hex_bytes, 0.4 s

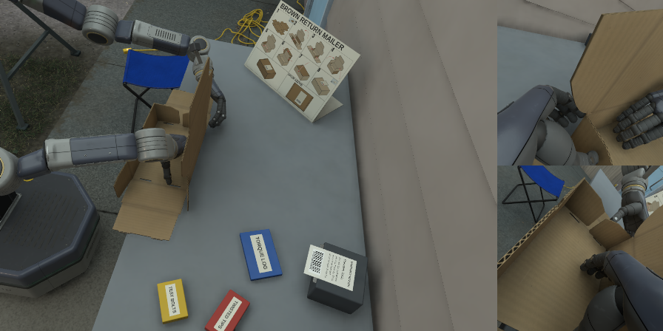R -84 829 645, 16 99 -1, 16 -2 99, 96, tips 16 -12 122, 21 104 124, 4 106 126, -12 107 122, -28 104 103. L -21 793 804, -33 50 -80, -93 1 38, 50, tips 15 -13 124, 21 -78 126, 4 -78 125, -12 -78 122, -28 -81 109. Base. Camera 1663, 12 77 62, 99 -15 0

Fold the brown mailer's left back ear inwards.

80080080080080080015A8008008008008118008008008008008008008008008008008008008008008007F68067E77FF800800800800800800800800800800800800800800800
